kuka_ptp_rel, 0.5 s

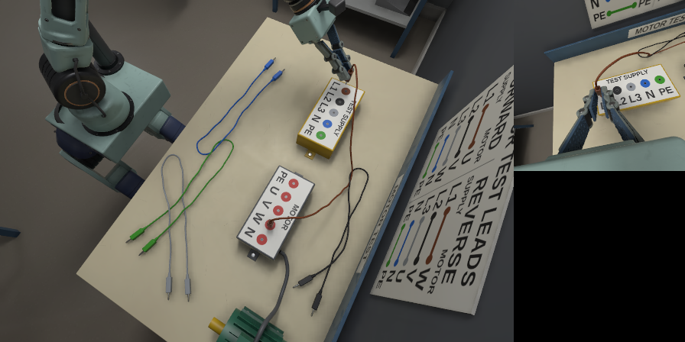R joints -66 28 -25 97 -35 32 74, 555 369 120, 66 0 -75, -1 -100 0, 11. Torso joints 233. Base. Camera 631 -142 700, -21 28 -94, 86 50 -5

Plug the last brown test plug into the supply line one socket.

PTP_REL {A1 0.19, A2 0.49, A3 -0.13, A4 0.20, A5 -0.13, A6 -0.74, A7 0.25}
GRIP(0.0)
